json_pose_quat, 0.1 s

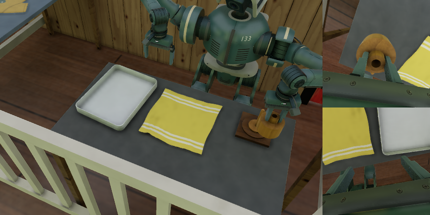R 315 -272 228, 0 0 -100, 0 -100 0, 110. L 442 260 215, 1 1 -100, 26 -97 0, 37. Base. Camera 1243 134 1051, -61 -25 -75, -40 92 2
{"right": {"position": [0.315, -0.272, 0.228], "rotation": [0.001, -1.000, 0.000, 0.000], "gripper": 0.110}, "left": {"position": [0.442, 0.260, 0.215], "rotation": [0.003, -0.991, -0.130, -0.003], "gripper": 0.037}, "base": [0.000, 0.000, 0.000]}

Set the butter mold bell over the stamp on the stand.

{"left": {"position": [0.390, 0.241, 0.232], "rotation": [0.001, -0.991, -0.130, 0.002], "gripper": 0.001}}
